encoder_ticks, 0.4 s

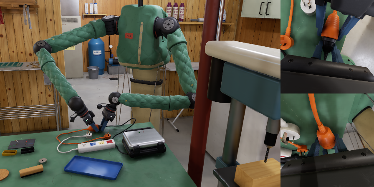R joints 73 35 -114 96 -71 49 -85, 624 -57 22, -36 41 -84, -76 -66 0, 44. L joints 28 30 -65 111 29 -70 20, 598 -29 20, 29 -32 -90, -74 -67 0, 27. Torso joints 873. Camera 1806 695 727, -88 -34 -32, -37 93 3
2881,2444,747,3137,1236,2603,1083,44,2362,2393,1307,3316,2374,1247,2274,27,873

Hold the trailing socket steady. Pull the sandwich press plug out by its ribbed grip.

2882,2444,746,3133,1231,2597,1090,34,2382,2410,1296,3308,2421,1267,2221,0,873
